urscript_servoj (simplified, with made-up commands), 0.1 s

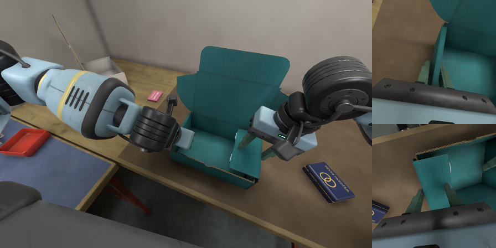R joints 129 42 -88 121 -83 82 -89, 440 -116 82, 5 19 -98, 19 96 20, 52. L joints 133 34 -108 131 -128 75 -85, 482 90 26, 56 -12 -82, -19 -98 1, 22. Torso joints 321. Base. Head 13 48. Camera 216 17 399, 65 15 -75, 22 -98 0
right: servoj([2.2543, 0.7314, -1.5315, 2.1095, -1.4562, 1.4229, -1.5613])
right: rq_move(135)
left: servoj([2.3155, 0.5895, -1.8811, 2.2828, -2.2305, 1.3005, -1.4887])
left: rq_move(204)
set_torso([0.321])
set_base([0.000, 0.000, 0.0000])
set_head([0.2217, 0.8443])

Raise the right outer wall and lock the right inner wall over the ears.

right: servoj([2.2991, 0.5939, -1.6148, 2.0994, -1.5584, 1.5495, -1.4435])
right: rq_move(153)
left: servoj([2.2892, 0.5751, -1.9089, 2.2858, -2.3085, 1.3153, -1.4491])
set_head([0.2229, 0.8437])
